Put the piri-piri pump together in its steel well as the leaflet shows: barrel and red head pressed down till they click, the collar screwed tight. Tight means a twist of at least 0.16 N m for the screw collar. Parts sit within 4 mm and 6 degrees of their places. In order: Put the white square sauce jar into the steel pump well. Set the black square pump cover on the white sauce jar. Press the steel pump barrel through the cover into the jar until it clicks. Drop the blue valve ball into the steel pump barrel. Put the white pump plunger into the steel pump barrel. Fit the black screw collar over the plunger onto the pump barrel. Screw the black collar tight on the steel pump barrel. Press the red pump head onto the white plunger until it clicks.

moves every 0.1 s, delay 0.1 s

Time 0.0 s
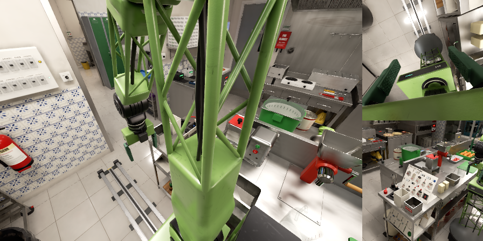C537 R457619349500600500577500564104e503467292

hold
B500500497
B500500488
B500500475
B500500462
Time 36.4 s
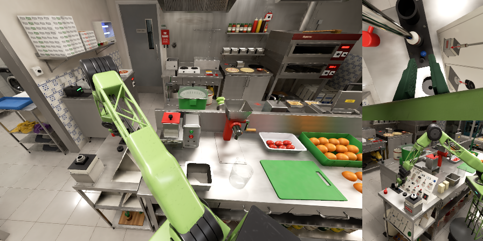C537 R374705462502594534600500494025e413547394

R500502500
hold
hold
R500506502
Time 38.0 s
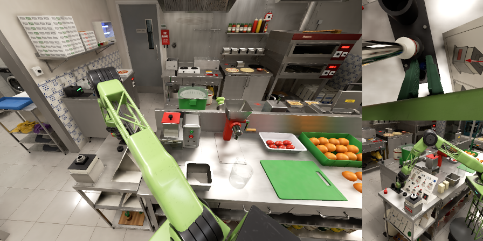C537 R375719466502594534600500494015e411559401

hold
hold
R500494500
R500487499
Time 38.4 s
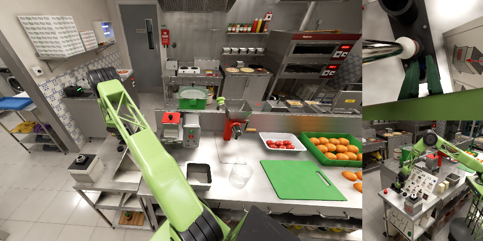C537 R375718466502594534600500494014e411559401

R499474496
R497463493
R496451488
R494444485
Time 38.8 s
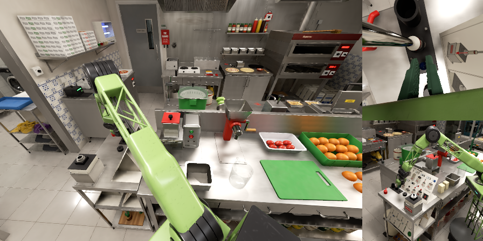C537 R374706464502594534600500494014e413551396

R493440483
R493440482
R493441482
R492442480499500500500
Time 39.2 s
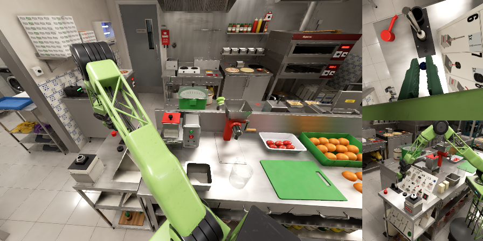C537 R371680457502594534600500494014e418532384

R488448471497500500500
R485457461494500500500
R481473451492500500500
R478486443489500501500
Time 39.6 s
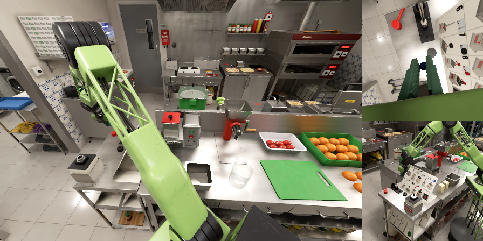C537 R365659443502596529600500494014e422517370

R476496438488500501500
R477500438487500500500
R477505439488500500500
R478509443489500501500
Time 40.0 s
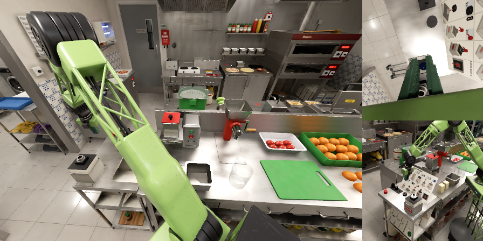C537 R356657416501599512600500494014e419512358

R482512451492500501500
R485515461494500500500
R487519467496500500500
R488520471497500500500
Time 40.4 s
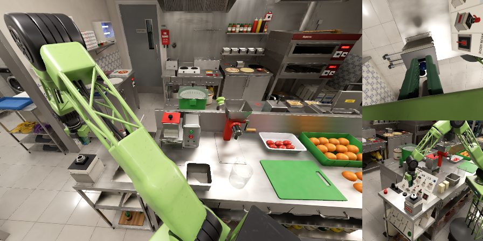C537 R348662397500600502600500494014e413513351

R490521473
R491522476
R493518482
R495511489
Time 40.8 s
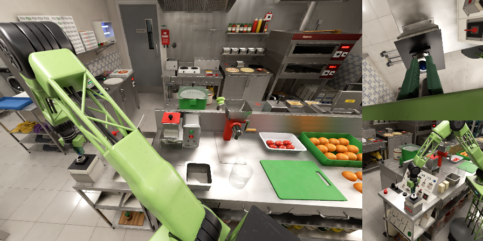C537 R344671385501600500600499494014e406517348

R498505495
hold
hold
hold
R500500500500500500510
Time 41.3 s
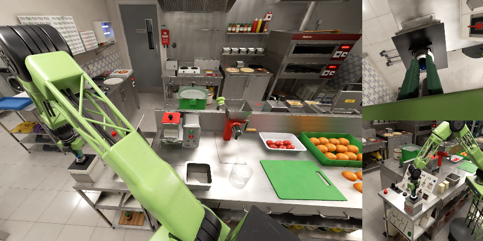C537 R343673383500600500600500494014e403519347

hold
hold
hold
hold
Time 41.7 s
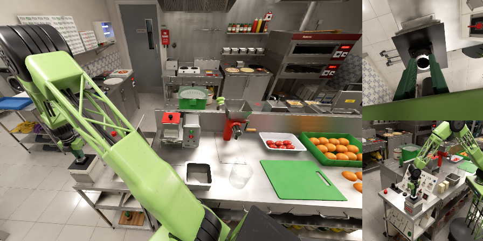C537 R343673383500600500600500494025e403519347

hold
hold
hold
R501495501
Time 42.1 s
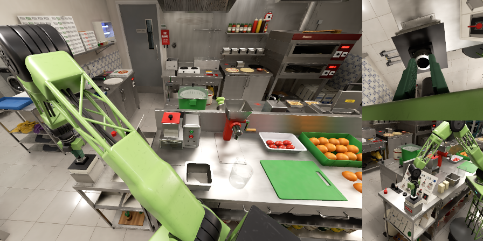C537 R343673383500600500600500494025e403519347

R502490503500500500508
R505490513
R508494525
R512495539
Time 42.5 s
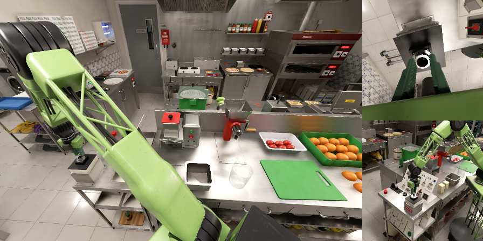C537 R344670386500600500600500494032e405517348

R516494549
R519493556
R520494559
R520493560
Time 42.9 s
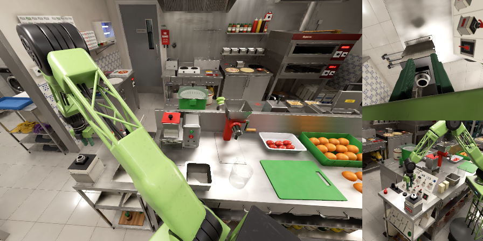C537 R350668405500600500600500494033e412518359

R520493560
R520494560
R520494559
R520493559
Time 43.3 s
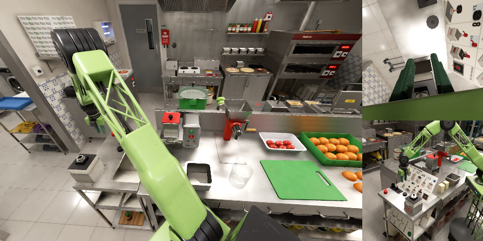C537 R359665431500600500600500494033e419522373

R520494559
R519494558
R518494554
R515497544
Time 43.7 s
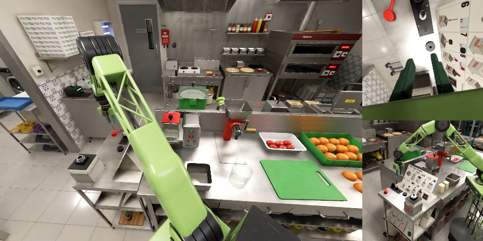C537 R368662457500600499600500495033e426528386

R511501533
R506506518
R503510508
R501507502
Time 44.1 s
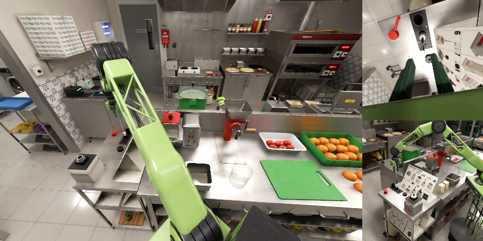C537 R373662472500600500600500494033e429534394

hold
hold
hold
R499504500
